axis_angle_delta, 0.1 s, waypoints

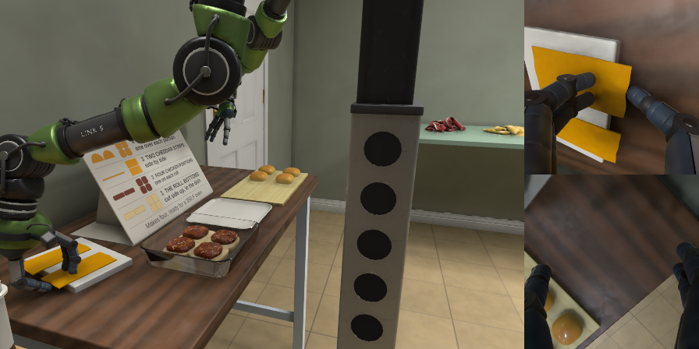R 514 -478 140, 19 32 -93, 78 -62 -6, 126, tips 0 -75 146, 12 74 147, -12 74 147. L 440 346 26, -8 -37 -93, 21 90 -37, 33, tips 0 25 145, 12 -24 147, -12 -25 146. Base. Camera -138 793 401, 33 -90 -27, -94 -34 0

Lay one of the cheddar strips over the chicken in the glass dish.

right position: 0.1 0.0 0.0; rotation: -0.31 -0.67 0.68 0.4
left position: -0.1 -0.3 0.0; rotation: -0.84 0.50 -0.21 0.2; gripper: 2.2; thumb: 0.0 -0.7 -0.2; index: 0.0 0.5 -0.1; middle: 0.0 0.5 -0.1
base: 0.0 0.0 0.0
